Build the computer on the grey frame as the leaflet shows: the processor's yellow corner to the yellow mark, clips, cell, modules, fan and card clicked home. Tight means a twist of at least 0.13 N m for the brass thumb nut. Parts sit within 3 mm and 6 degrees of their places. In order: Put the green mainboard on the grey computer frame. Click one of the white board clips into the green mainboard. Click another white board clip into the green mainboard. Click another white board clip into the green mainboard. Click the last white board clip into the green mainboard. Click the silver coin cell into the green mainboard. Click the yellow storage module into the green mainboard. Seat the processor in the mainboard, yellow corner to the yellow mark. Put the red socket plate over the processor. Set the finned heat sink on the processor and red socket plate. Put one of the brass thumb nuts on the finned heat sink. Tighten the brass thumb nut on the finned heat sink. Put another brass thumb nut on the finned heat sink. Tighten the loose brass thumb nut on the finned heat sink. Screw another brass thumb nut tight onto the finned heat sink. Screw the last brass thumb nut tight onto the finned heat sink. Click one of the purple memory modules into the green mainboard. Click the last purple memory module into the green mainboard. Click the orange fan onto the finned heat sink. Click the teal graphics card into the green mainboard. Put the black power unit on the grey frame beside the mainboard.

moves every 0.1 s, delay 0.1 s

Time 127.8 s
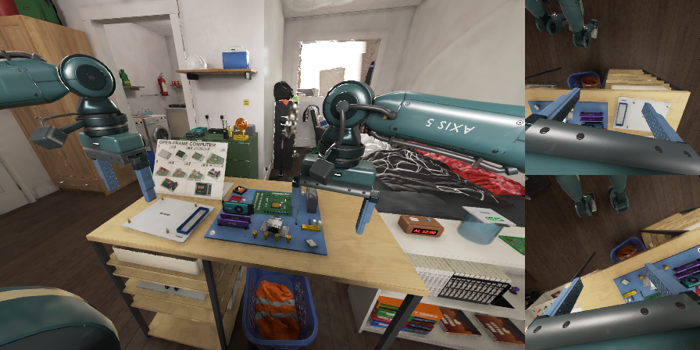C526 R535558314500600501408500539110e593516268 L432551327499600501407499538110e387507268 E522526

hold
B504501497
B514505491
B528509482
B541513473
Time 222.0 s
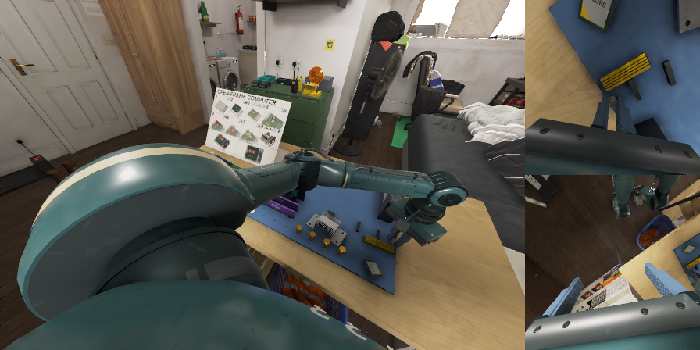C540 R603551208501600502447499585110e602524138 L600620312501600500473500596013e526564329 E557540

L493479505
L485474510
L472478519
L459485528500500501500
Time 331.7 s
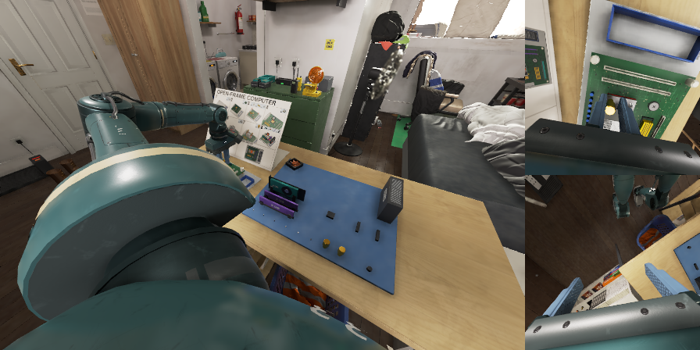C540 R603551208501600501447499585110e602524138 L463610396498600501436500423021e425534334 E557540

L493500513
L489499505
L490499494
L498500487
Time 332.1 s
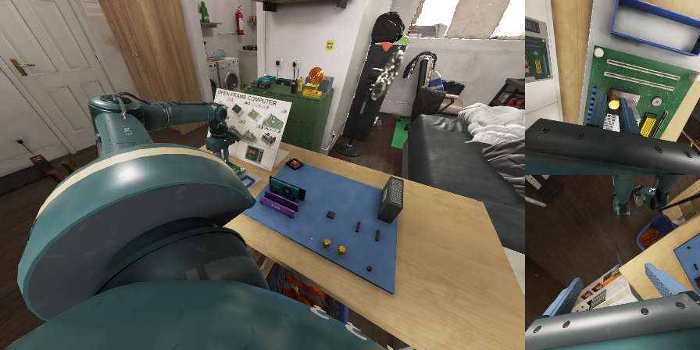C540 R603551208501600502447499585110e602524138 L461610399498600500436499423021e427535335 E557540

L507501486
L511500494
L509500506
L502500513
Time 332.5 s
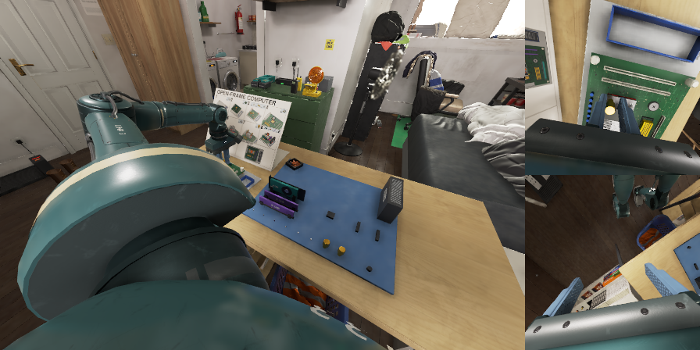C540 R603551208501600501447499585110e602524138 L463610395498600501436500423021e425534334 E557540

L492500513
L489500505
L490500494
L498500486
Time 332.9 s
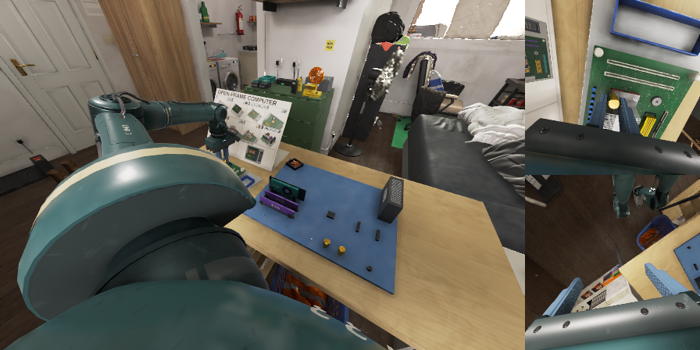C540 R603551208501600501447499585110e602524138 L461610398498600500436499423021e426534334 E557540

L507500486
L511500494
L509500506
L502500513
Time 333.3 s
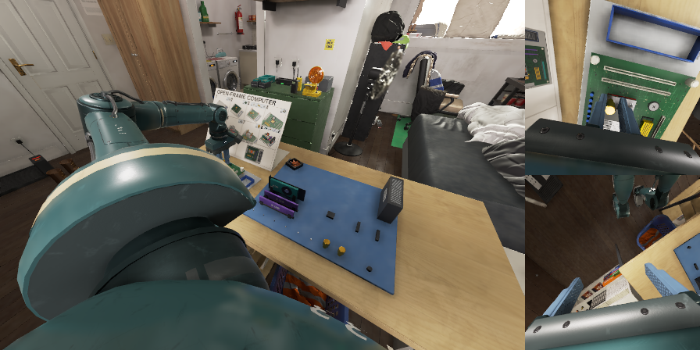C540 R603551208501600502447499585110e602524138 L464610396498600501436500423021e427534335 E557540

L492500514
L489500505
L490500494
L498500486
